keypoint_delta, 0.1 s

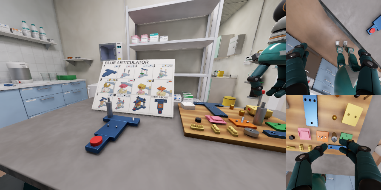R 411 68 309, 0 100 1, 99 0 -11, 29, tips 0 -24 145, 12 22 147, -12 23 146. L -326 -26 79, 0 100 0, 91 0 41, 126, tips 0 75 145, 12 -74 147, -12 -74 147. Base. Head -24 14. Camera 206, 0 25 97, 100 0 0

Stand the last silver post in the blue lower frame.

R500507500504500499496500501t500500500i500500500m500500500 L500500500 B500500500
